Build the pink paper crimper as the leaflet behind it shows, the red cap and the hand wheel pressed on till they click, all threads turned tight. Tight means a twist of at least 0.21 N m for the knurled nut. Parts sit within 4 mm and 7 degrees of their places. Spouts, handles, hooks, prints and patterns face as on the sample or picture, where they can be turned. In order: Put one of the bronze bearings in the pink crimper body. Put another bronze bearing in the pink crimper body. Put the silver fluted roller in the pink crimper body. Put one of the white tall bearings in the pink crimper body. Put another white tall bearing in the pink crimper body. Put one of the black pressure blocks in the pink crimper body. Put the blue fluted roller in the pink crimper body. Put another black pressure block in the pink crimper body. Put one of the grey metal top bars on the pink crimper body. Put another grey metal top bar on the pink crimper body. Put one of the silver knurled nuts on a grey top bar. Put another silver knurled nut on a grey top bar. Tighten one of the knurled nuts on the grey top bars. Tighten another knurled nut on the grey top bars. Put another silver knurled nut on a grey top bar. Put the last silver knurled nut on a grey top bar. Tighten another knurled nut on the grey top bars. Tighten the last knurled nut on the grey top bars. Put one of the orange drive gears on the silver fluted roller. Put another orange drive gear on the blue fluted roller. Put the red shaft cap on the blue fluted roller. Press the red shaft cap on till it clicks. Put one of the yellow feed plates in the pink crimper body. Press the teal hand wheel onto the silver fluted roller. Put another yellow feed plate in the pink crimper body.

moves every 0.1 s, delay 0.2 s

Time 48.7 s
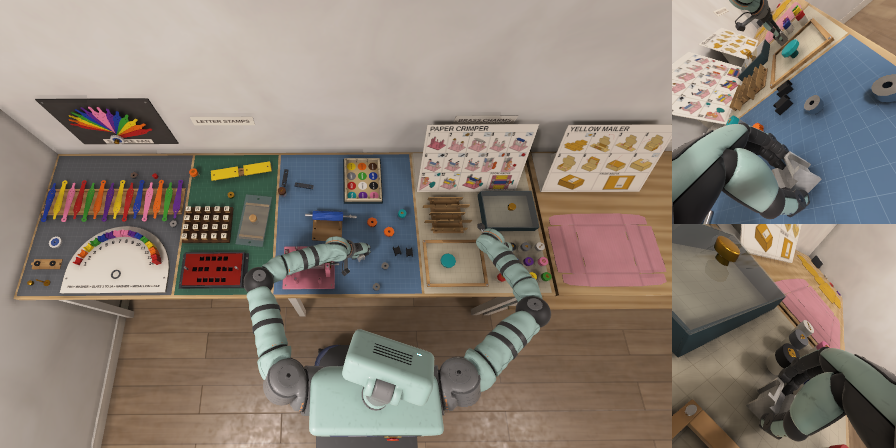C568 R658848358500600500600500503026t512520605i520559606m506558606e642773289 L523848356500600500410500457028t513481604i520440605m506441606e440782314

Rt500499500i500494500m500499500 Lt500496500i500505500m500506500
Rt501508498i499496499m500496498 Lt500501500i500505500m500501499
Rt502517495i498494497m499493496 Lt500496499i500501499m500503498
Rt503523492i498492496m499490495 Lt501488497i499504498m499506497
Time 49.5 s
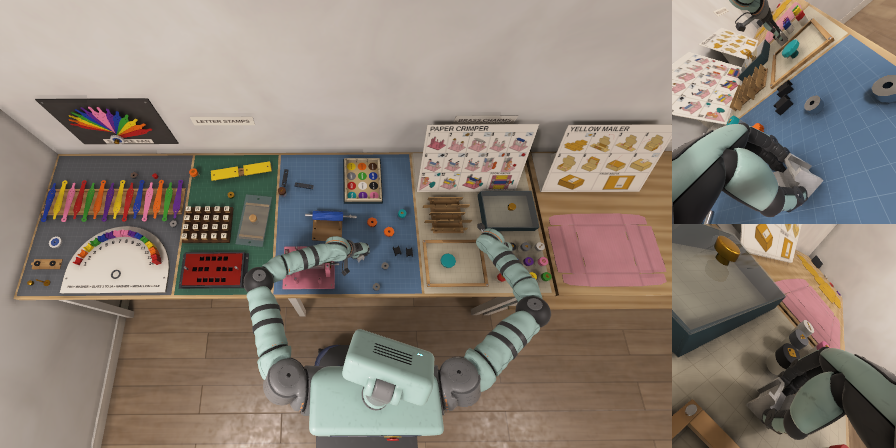C568 R658848358500600500600500503018t513524604i520554605m505554605e642773289 L523847356500600500410500457018t513478604i520446605m505447605e440782314

R498462498500496500500 L499460498500501500500
R496462498500491500500 L492454497500504500500
R492466498500485500500 L483453495499507500500
R481476497500482500500 L471457493499509500500
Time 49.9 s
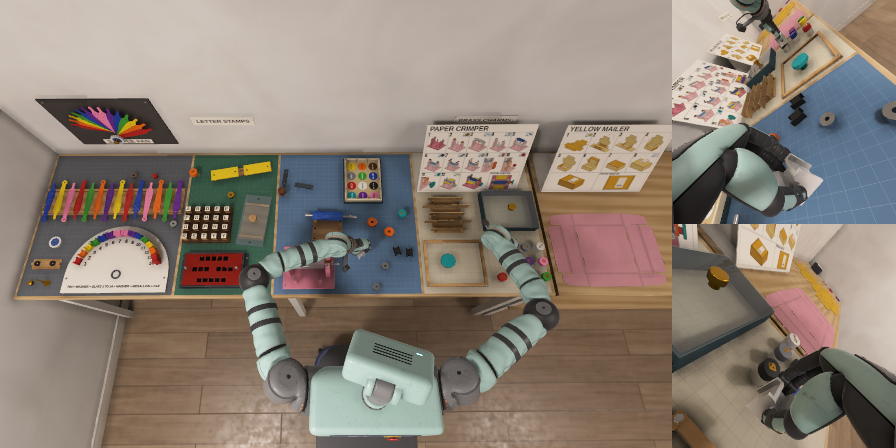C568 R657835358500600500600500508018t513523604i520554605m506554605e644767286 L523833356500600500409500458018t513478604i520447605m505447605e438774314

R470487496500482500500 L461462492500509500500
R464493496500482500500 L456465492500509500500
R463495496500482500500 L454469491499509500500
R464495496500482501500e500495499 L451477491499509500500
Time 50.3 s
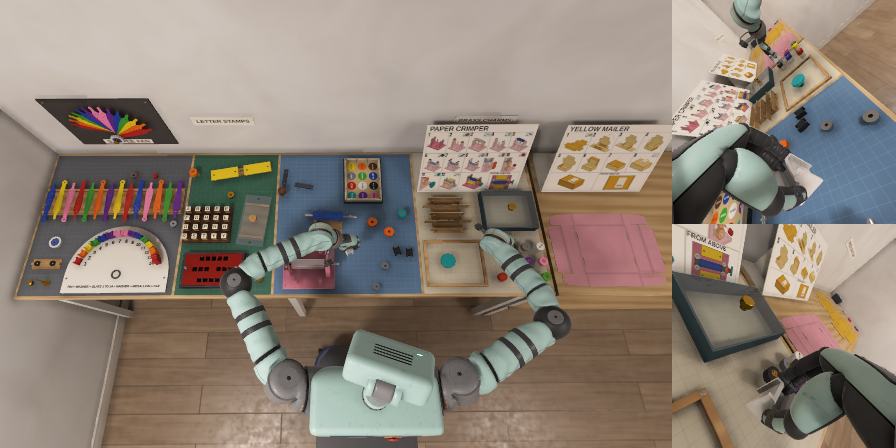C568 R648826357501600500594499534018t513523604i520554605m506554605e648762280 L509815353500600501405500470018t513478604i520447605m505447605e427765309

R464495496500482501500 L448486491499510500500
R464495496500482501500 L446495491499510500500
R464495496500482500500 L445503492499509500500e477501476
R464495496500482500500 L444507492499509500500
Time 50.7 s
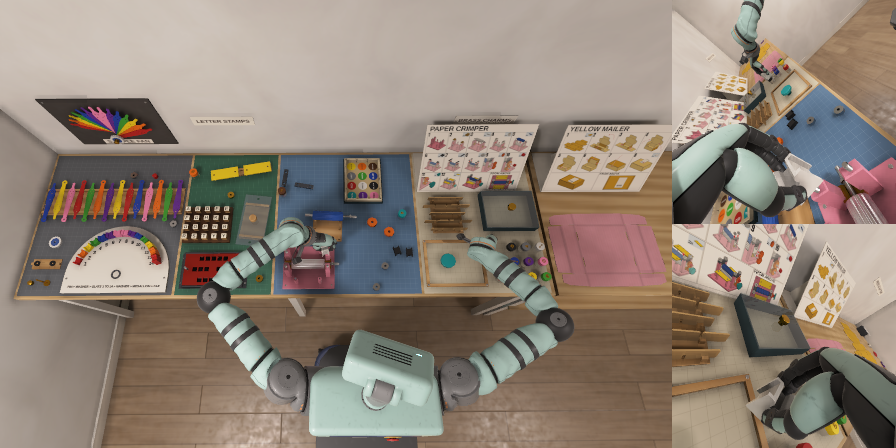C568 R632825356500600501581499559018t513523604i520554605m506554605e648759279 L487807350500600500401500484018t513478604i520447605m505447605e413762299

R464495496499482501500 L446509493500509500500
R464495496500482501500 L451511493500508501500
R464495495500482500500 L460513494499506501500
R465496495500481500500 L477515496499504501500
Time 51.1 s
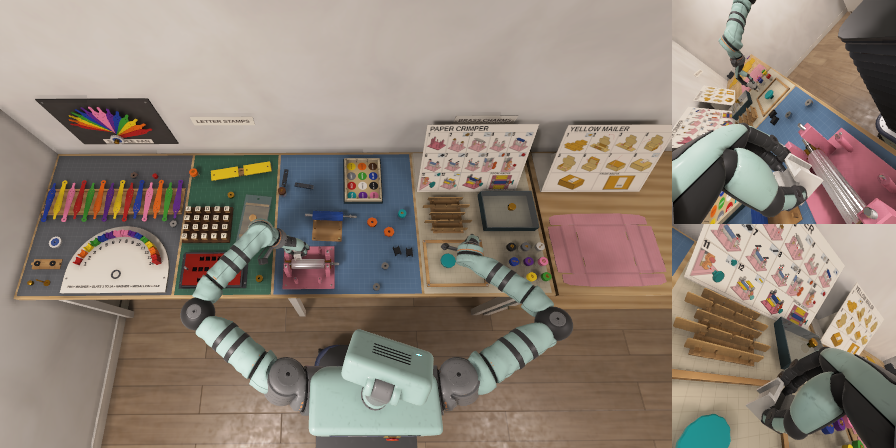C568 R618824355500600500564500577018t513523604i520554605m506554605e648760279 L466810347501600500400501496018t513478604i520447605m505447605e403763288

R465496496500481501500 L492515498
R465496496499482501500e494501510 L499509499
R465495496500482501500e491498512 L500502499
R465494496500482500500e493500511
